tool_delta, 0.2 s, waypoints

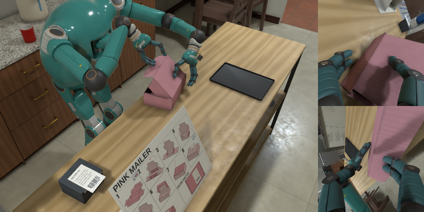R -2 798 1212, 68 74 -5, -74 68 3, 55, tips 0 -37 145, 12 35 147, -12 35 146. L 123 908 1188, -33 60 -72, -77 -62 -16, 86, tips 0 52 146, 12 -51 146, -12 -52 146. Base. Camera 995, 0 68 74, 100 0 0

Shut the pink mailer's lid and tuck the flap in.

R464491517500499500501t500500500i500500500m500501500 L499499501501500501498t500498500i500500500m500500501 B500500500
